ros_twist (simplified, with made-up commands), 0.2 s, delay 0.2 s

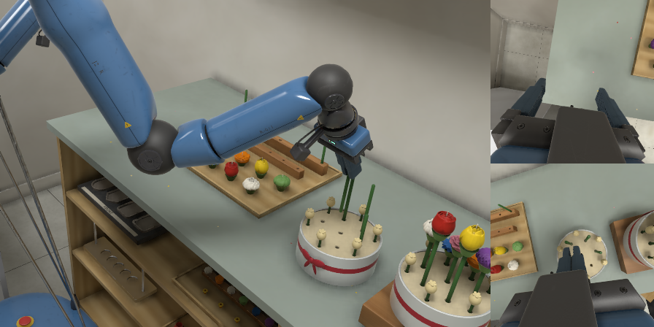R 499 -555 214, 50 -4 -87, -9 -100 -1, 6. L 400 238 194, 41 3 -91, -2 -100 -4, 94. Base. Camera -297 -1005 739, 63 58 -52, 71 -70 8

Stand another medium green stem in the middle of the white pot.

right_twist: {linear: {x: -0.002, y: -0.002, z: -0.011}, angular: {x: 0.00, y: 0.00, z: 0.00}}
right_gripper: {position: 0.000}
left_twist: {linear: {x: 0.000, y: 0.000, z: 0.000}, angular: {x: 0.00, y: 0.00, z: 0.00}}
left_gripper: {position: 0.094}
cmd_vel: {linear: {x: 0.000, y: 0.000}, angular: {z: 0.00}}
